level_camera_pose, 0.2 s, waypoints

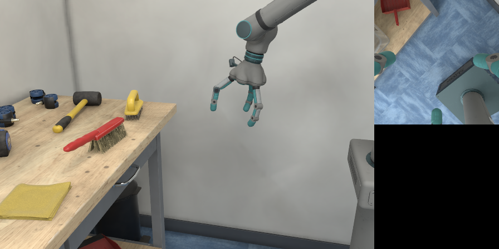R 165 452 1243, -23 97 3, 97 23 -2, 138, tips 0 -83 179, 66 38 179, -66 38 179. Camera 1394, -1 37 93, 100 2 0
R541613561477597503597523498138t500500500i500500500m500500500

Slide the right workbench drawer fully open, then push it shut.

R533618555464593502593535508121t500508500i490494500m510494500
